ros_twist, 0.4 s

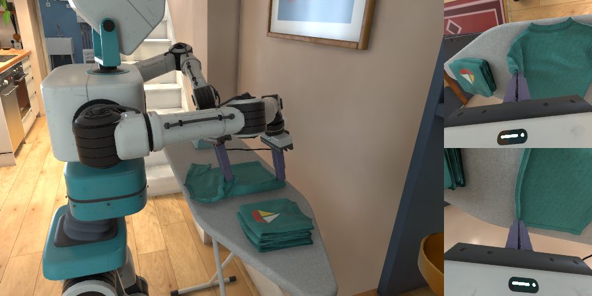R 593 34 926, 22 -2 -98, -8 100 -3, 3. L 394 16 961, 24 -25 -94, -8 96 -28, 3. Base. Camera 85 -860 1434, 29 88 -38, 95 -30 2

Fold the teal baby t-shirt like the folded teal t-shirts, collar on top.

right_twist: {linear: {x: -0.003, y: 0.028, z: 0.000}, angular: {x: -0.03, y: -0.01, z: -0.01}}
right_gripper: {position: 0.006}
left_twist: {linear: {x: -0.007, y: 0.068, z: -0.003}, angular: {x: -0.17, y: -0.05, z: -0.23}}
left_gripper: {position: 0.000}
cmd_vel: {linear: {x: 0.000, y: 0.000}, angular: {z: 0.000}}
